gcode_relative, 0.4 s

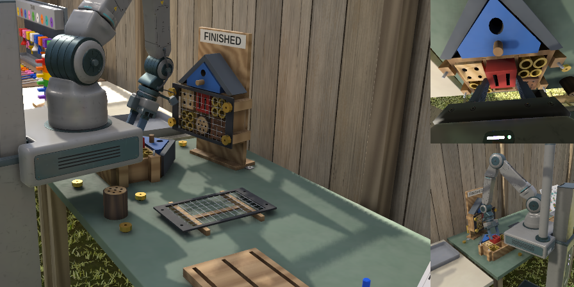R 307 149 109, -41 7 -91, -15 -99 0, 59. Base. Camera -557 -1234 597, 63 72 -30, 76 -65 3

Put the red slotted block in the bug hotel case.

G91 G1 X-0.2 Y0.0 Z-15.5 A0.0 B0.0 C0.0 S51.0
